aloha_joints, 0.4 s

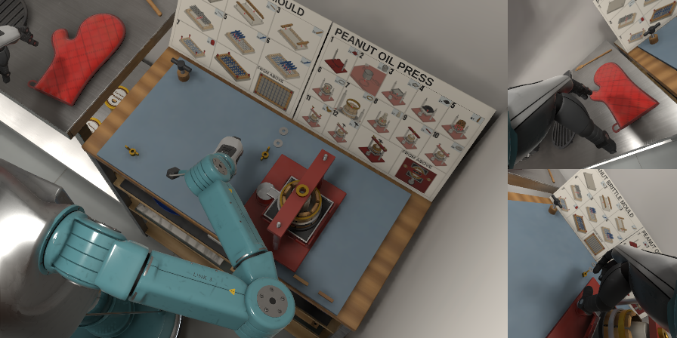R joints 14 71 -33 134 31 -67 54, 382 -308 163, 1 -5 -100, 100 6 1, 19, tips 16 23 106, 17 70 107, 6 43 73. L joints 12 39 -10 131 28 -92 31, 415 281 192, 0 0 -100, -100 0 0, 96, tips 15 12 123, 21 -106 124, 4 -106 125. Torso joints 432. Base. Camera -57 -578 1387, 34 16 -92, 42 -91 -1
[0.207, 0.682, -0.169, 2.282, 0.490, -1.598, 0.536, 1.00, 0.015, 0.012, 0.123, 0.021, -0.106, 0.124, 0.004, -0.106, 0.125, 0.251, 1.245, -0.579, 2.339, 0.537, -1.164, 0.947, 0.20, 0.016, 0.023, 0.106, 0.017, 0.070, 0.107, 0.006, 0.043, 0.073, 0.432, 0.000, 0.000, 0.000]

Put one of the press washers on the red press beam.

[0.206, 0.682, -0.169, 2.282, 0.490, -1.597, 0.535, 1.00, 0.015, 0.012, 0.123, 0.021, -0.106, 0.124, 0.004, -0.106, 0.125, 0.358, 0.855, -0.638, 2.081, 0.256, -1.516, 1.193, 0.21, 0.017, 0.022, 0.107, 0.016, 0.071, 0.108, 0.006, 0.043, 0.074, 0.432, 0.000, 0.000, 0.000]
